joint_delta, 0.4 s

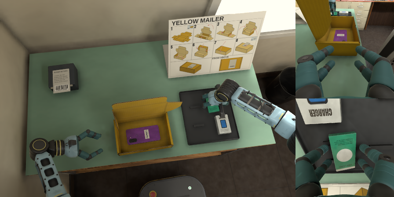R joints 52 35 -76 75 57 -70 -44, 526 -211 26, 10 -2 -99, 8 100 -1, 63, tips 18 -41 131, 19 38 131, -19 38 131, -19 -38 131. L joints 12 38 4 58 98 -105 -21, 406 330 100, 0 -92 -40, -100 0 0, 44, tips 19 30 131, 19 -30 131, -19 -30 131, -19 30 131. Torso joints 795. Base. Camera 237 163 1104, 31 -7 -95, -17 -99 1

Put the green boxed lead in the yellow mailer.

R497501502498502508498483t500510500i500487498m500487498r500513498 L503500499497500499500499t500500500i500500500m500500500r500501500 B500500500
